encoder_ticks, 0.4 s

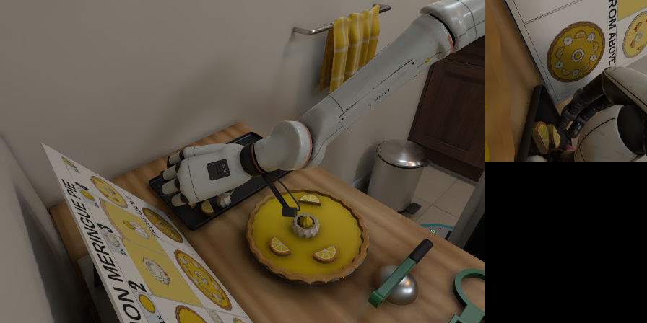R joints 35 55 73 72 -26 -96, 711 -590 887, -9 -70 -71, 92 -32 21, 28, tips 20 42 176, 30 92 178, 6 91 178, -18 92 173, -39 95 155. Torso joints 517. Camera 991 -122 1370, -56 -57 -60, -68 73 -6
2446,2672,2875,2862,1756,961,28,20,42,176,30,92,178,6,91,178,-18,92,173,-39,95,155,517

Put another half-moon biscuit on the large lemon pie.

2447,2677,2873,2855,1756,970,16,21,47,176,30,84,178,6,84,178,-18,85,173,-39,88,155,517
